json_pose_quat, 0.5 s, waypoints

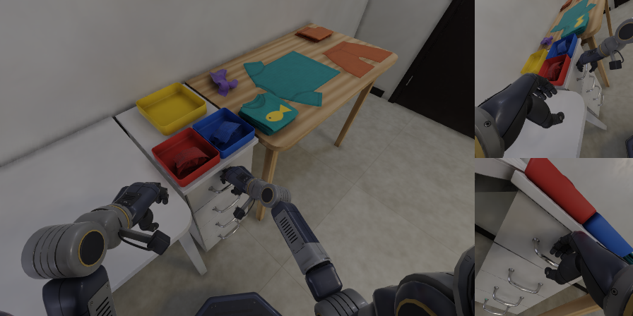R 535 -20 666, 30 23 -93, 74 56 38, 32, tips 15 24 124, 21 70 125, 4 71 125, -12 71 122, -27 73 109. L 349 154 882, 14 -3 -99, -96 22 -14, 44, tips 15 -17 124, 21 -76 125, 4 -76 125, -13 -77 121, -27 -79 109. Base. Head -6 52. Camera 108 -7 1370, 62 -6 -78, -10 -100 0
{"right": {"position": [0.535, -0.020, 0.666], "rotation": [0.087, 0.438, 0.878, 0.173], "gripper": 0.032, "thumb": [0.015, 0.024, 0.124], "index": [0.021, 0.070, 0.125], "middle": [0.004, 0.071, 0.125], "ring": [-0.012, 0.071, 0.122], "little": [-0.027, 0.073, 0.109]}, "left": {"position": [0.349, 0.154, 0.882], "rotation": [0.043, -0.621, 0.781, -0.056], "gripper": 0.044, "thumb": [0.015, -0.017, 0.124], "index": [0.021, -0.076, 0.125], "middle": [0.004, -0.076, 0.125], "ring": [-0.013, -0.077, 0.121], "little": [-0.027, -0.079, 0.109]}, "base": [0.000, 0.000, 0.000], "head": [-0.098, 0.899]}

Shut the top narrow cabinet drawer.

{"right": {"position": [0.513, -0.036, 0.709], "rotation": [0.085, 0.438, 0.878, 0.172], "thumb": [0.015, 0.023, 0.124], "index": [0.020, 0.070, 0.126], "middle": [0.004, 0.071, 0.126], "little": [-0.027, 0.072, 0.109]}, "left": {"position": [0.348, 0.154, 0.882], "gripper": 0.045, "index": [0.021, -0.077, 0.125], "middle": [0.005, -0.077, 0.125]}}
